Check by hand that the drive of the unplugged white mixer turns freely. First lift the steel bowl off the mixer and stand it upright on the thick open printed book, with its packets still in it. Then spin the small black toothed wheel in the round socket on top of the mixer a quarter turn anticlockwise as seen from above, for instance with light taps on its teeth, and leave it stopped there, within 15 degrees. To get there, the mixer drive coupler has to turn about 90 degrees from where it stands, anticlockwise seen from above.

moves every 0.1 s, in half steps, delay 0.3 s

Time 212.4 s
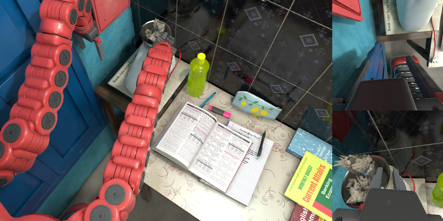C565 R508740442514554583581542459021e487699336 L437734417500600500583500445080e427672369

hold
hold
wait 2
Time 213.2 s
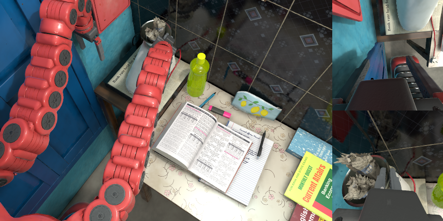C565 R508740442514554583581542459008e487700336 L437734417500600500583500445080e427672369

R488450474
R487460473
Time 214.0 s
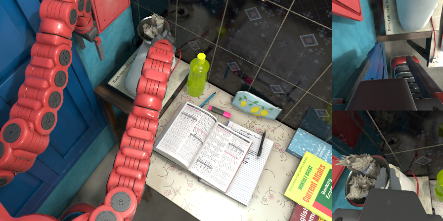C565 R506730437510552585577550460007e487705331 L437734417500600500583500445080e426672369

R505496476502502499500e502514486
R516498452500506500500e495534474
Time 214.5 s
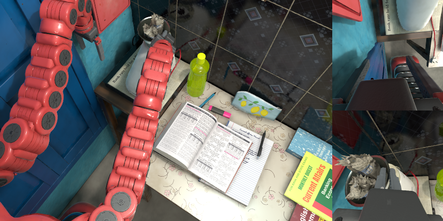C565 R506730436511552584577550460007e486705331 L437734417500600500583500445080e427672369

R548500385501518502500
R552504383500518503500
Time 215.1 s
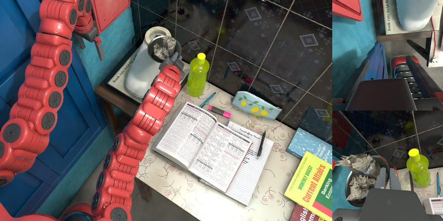C565 R517730409520551584571552452007e475720319 L437734417500600500583500445080e426672370

R555530390498516501500
R557540394498516501500
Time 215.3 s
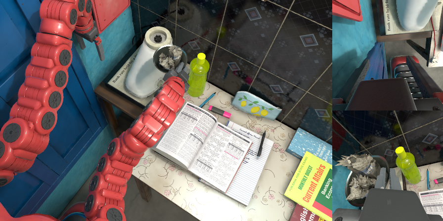C565 R522731399524551583568552448007e472723316 L437734417500600500583500445080e427672370

R560544397498516501500
R560552401498514501500
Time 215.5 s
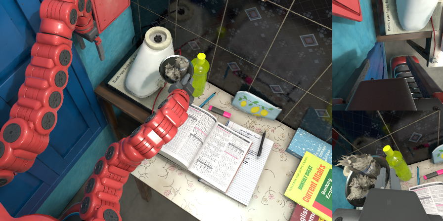C565 R527733388528551581565552445007e471726313 L437734417500600500583500445080e427672370

R560560404500512503500
R562564407501514502500e520540454
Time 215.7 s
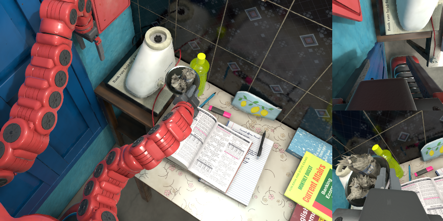C565 R532737379532551580562552442007e471729310 L437734417500600500583500445080e426672370

R562566410500514500500
R562568413500514500500
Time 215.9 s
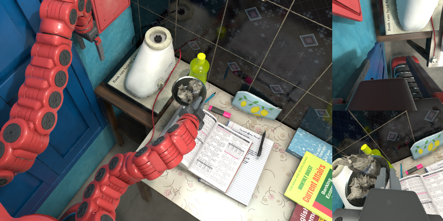C565 R537742370535552578559552439007e473733306 L437734417500600500583500445080e426672370

R560568414500512500500
R559570412501512502500
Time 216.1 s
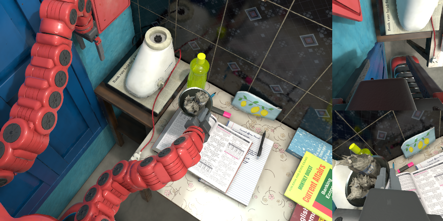C565 R543748361538552577557553437007e475737301 L437734417500600500583500445080e426672370

R559568412501512502500
R557570416500512503500
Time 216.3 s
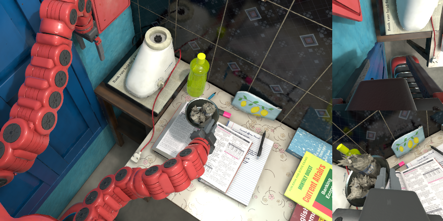C565 R549754354541552575554553434007e476741297 L437734417500600500583500445080e427672369

R552576423498512501500
R543580434500510500500
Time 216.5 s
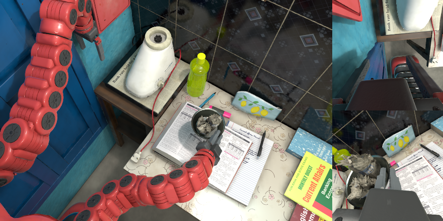C565 R553759348543552574552553433007e479745292 L437734417500600500583500445080e427672369

R534584449500508500500
R521586464
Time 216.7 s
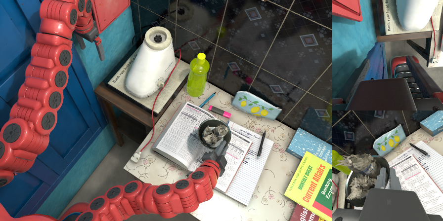C565 R560768338546552572548554431007e482749288 L437734417500600500583500445080e427672369

R510586477
R502574489
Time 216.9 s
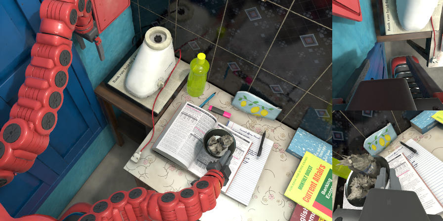C565 R565775332548552570546553429007e484753283 L437734417500600500583500445080e427672369

R498556494
R496530498
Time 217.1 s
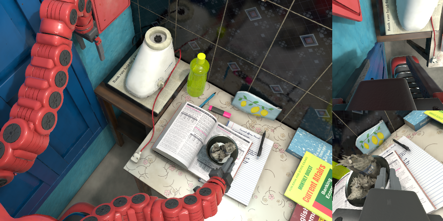C565 R567781329549552570545553428007e485757280 L437734417500600500583500445080e427672369

R496510501
hold
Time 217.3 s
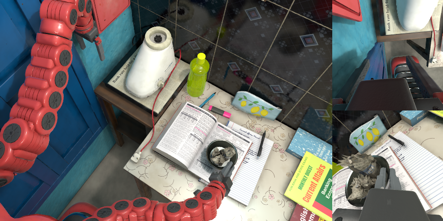C565 R568791327550552569544553428007e484761277 L438734417500600500583500445080e427672369

hold
hold
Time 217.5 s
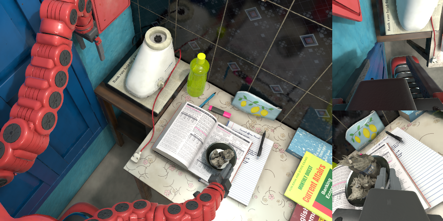C565 R568795327550552569544553428007e484763276 L438734417500600500583500445080e427672369

hold
hold
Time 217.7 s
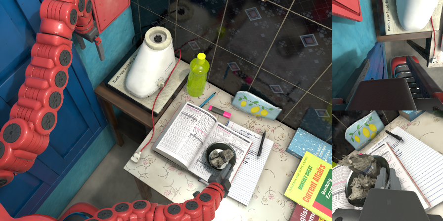C565 R568795327550552569544553428007e484763276 L437734417500600500583500445080e427672369

R498496501
hold
R498496501
R498496501
hold
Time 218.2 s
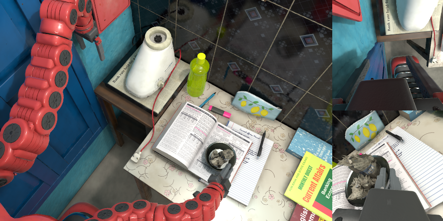C565 R568795327550552569544553428007e484763277 L437734417500600500583500445080e427672370

hold
hold
R497498500
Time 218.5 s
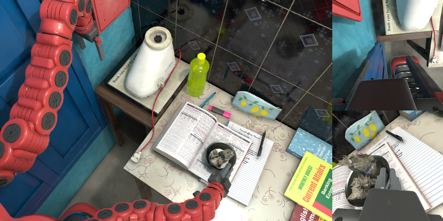C565 R568795328550552569544553428007e484763277 L437734417500600500583500445080e427672370

R497504500
R497508500
R499510498
R499510498
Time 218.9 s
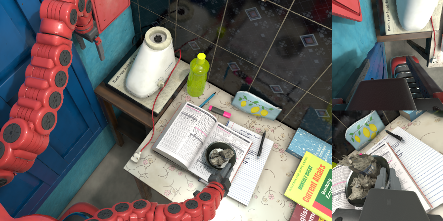C565 R568795328550552569544553428007e484763277 L437734417500600500583500445080e427672369

R499510498
R498510497
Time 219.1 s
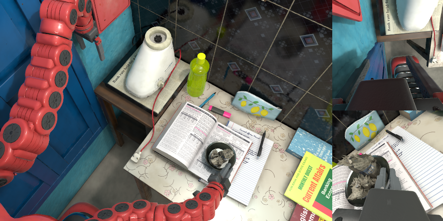C565 R568796328550552569544553428007e484763277 L437734417500600500583500445080e427672369

R499496498
R497496500
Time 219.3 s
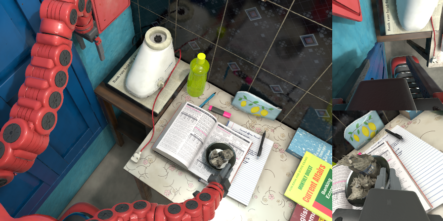C565 R568797328550552569544553428007e484764276 L437734417500600500583500445080e427672369

hold
hold
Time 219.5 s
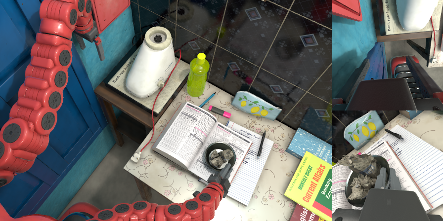C565 R568798328550552570544554428007e484764276 L437734417500600500583500445080e427672370

hold
hold
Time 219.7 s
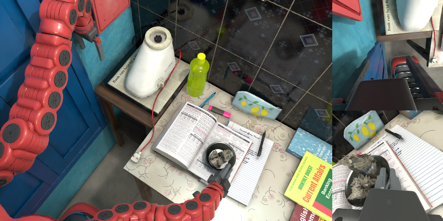C565 R568798328550552569544553428007e484764276 L437734417500600500583500445080e427672370

R499498498500500500514 L515500506509508498460
R498494497 L531504517519518498460
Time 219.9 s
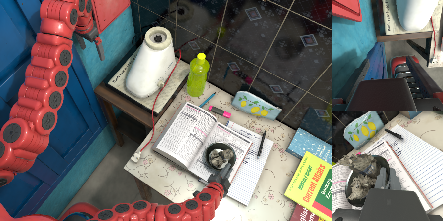C565 R568798328550552569544553428007e484764276 L438734417500600500583500445080e427672370

R493480490 L544506522528526497460
R487462482e497492502 L548506524530528497460e529532463
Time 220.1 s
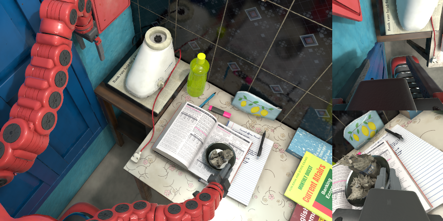C565 R568798328550552569544553428007e484764276 L437734417500600500583500445080e427672369

R482444476e488480507 L551504524532528499460e530532460
R480432470 L551504527533528497460
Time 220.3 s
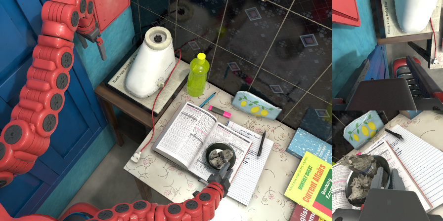C565 R568798328550552569544553428018e484764276 L439734418500600503582501442080e428674368

R476426468 L551504527533528497466
R475424464 L551504527533528497500
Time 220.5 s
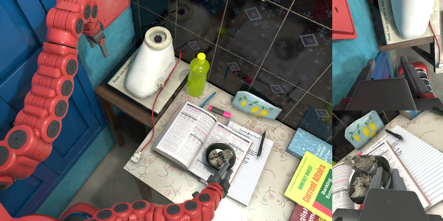C565 R567796327549553569544553428021e483763276 L443735420502599511577506436056e431677365

R472424461 L554506524533528497500
R471428462 L556504528532530496500
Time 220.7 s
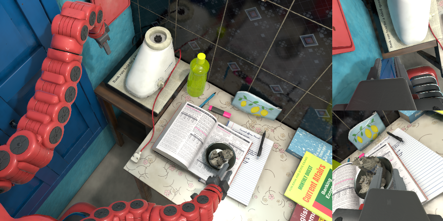C565 R565789324550552569544553428021e481761277 L450736423504597522569513429020e433680361

R473438465 L559502528532530496500
R479452473 L557502529533528497500e499560488
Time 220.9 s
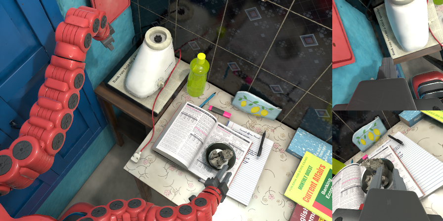C565 R563783320550552569544553428021e480758277 L454736426508595531563520425000e434683358

R489472486 L561500527535528496500e492574496
L563502527535530496500e485580507
